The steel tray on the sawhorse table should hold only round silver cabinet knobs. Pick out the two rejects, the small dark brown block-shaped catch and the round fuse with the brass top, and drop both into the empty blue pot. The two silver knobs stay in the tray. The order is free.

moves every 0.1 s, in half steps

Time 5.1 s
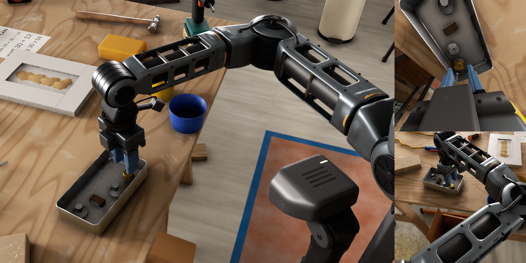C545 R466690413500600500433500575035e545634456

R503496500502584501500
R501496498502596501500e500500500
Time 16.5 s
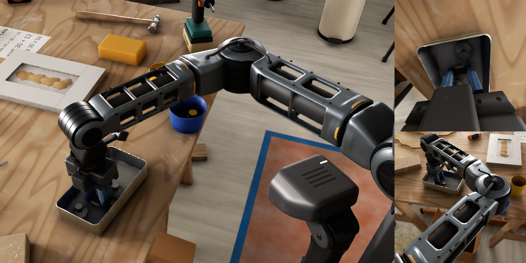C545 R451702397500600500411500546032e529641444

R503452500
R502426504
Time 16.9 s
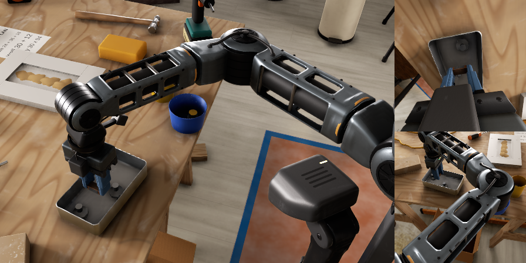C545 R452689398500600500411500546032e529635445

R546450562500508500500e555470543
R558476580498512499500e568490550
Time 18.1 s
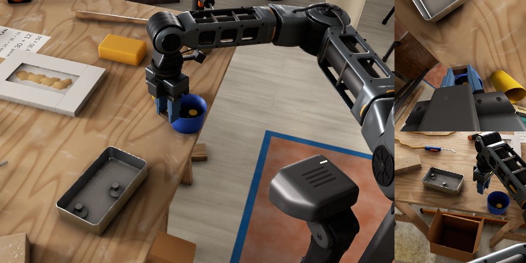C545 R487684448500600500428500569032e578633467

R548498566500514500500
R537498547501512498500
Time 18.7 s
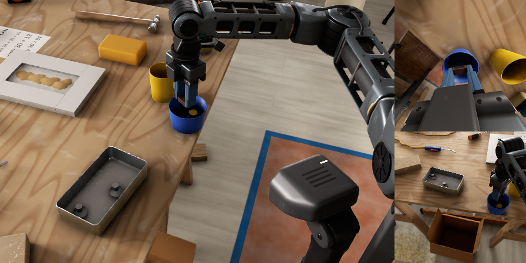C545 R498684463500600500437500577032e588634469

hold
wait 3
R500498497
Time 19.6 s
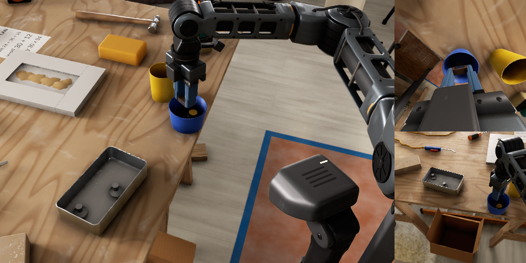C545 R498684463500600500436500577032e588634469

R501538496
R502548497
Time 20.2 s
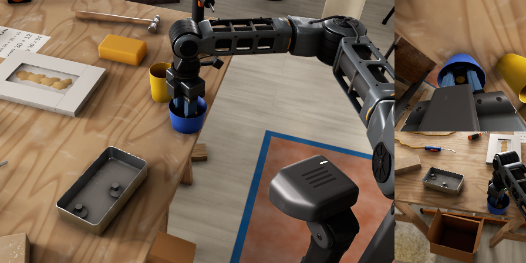C545 R498697462500600500437500578032e588641468

R501502498
hold
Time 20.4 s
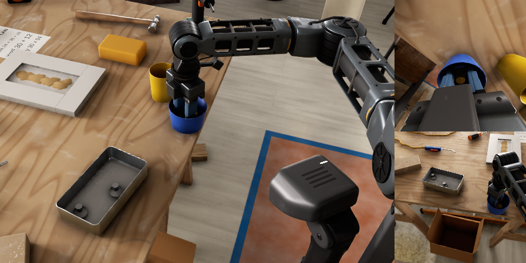C545 R498697462500600500437500578039e588641468

hold
hold
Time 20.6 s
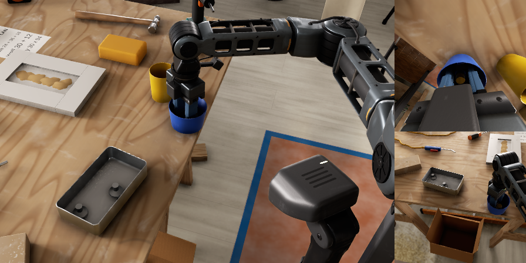C545 R498697462500600500437500578037e588641468

hold
hold
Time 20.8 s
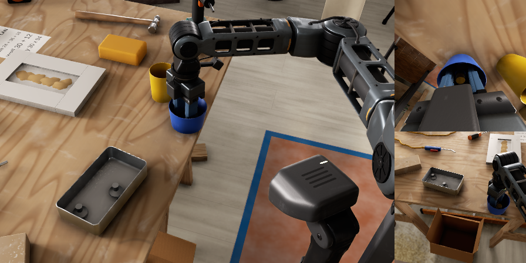C545 R498697462500600500437500578037e588641468

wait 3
R503496500
hold
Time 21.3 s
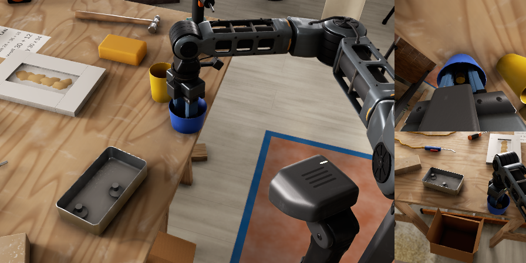C545 R498697462500600500437500578037e588641468

hold
hold
R500474500
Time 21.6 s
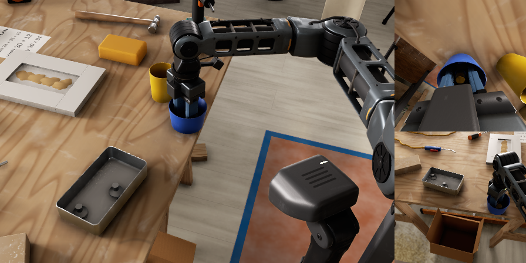C545 R498697462500600500437500578037e588641468

R501448498
R504426495e503456502
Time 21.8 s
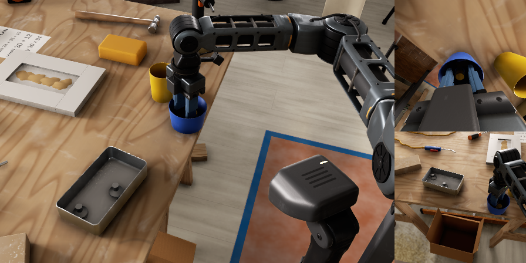C545 R498694463500600500437500578037e588639469

R509416492e503450502
R520412483
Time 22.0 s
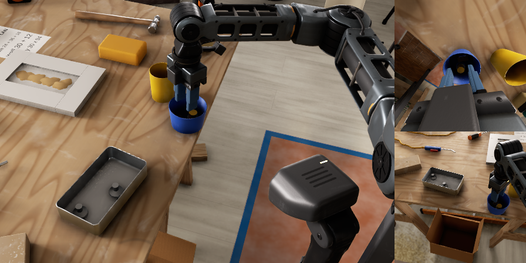C545 R498686462500600500437500578037e589633469

R527420473
R527436473
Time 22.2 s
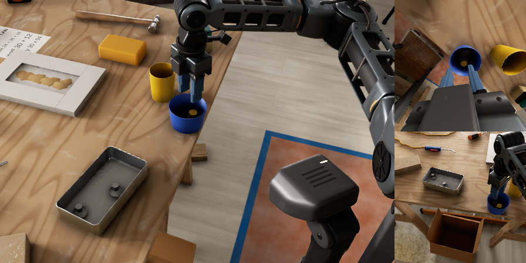C545 R502675459500600500437500578037e591629469

R521454478e516472499
R512476487
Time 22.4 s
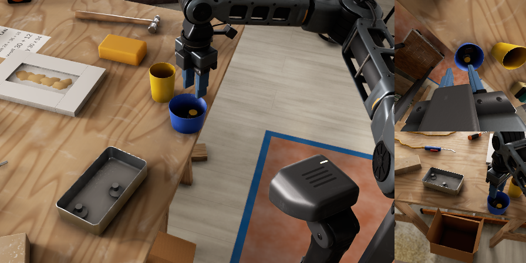C545 R504670457500600500437500578037e592626469

hold
R501496498
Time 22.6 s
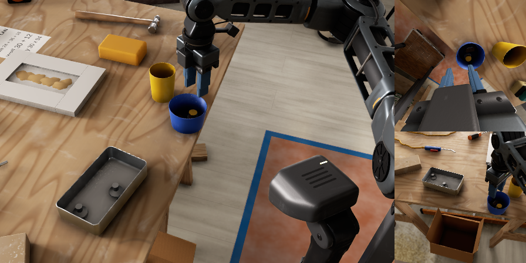C545 R504669456500600500437500578037e593625469

hold
hold
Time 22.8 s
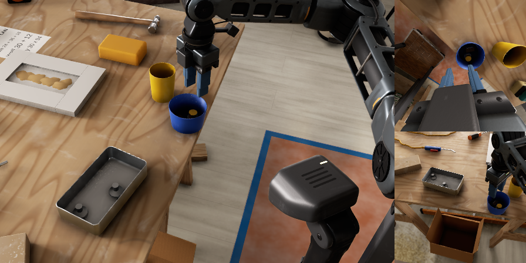C545 R504669456500600500437500578037e593625469

hold
hold
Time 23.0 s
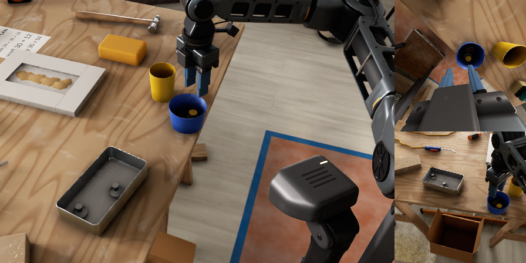C545 R504669456500600500437500578037e593625469

hold
hold
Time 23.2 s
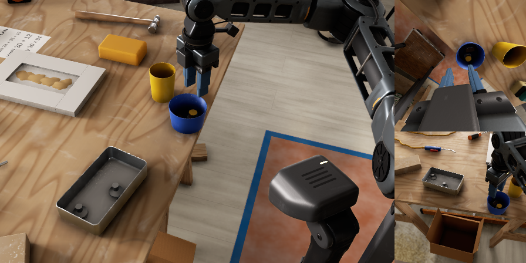C545 R504669456500600500437500578037e593625469

done
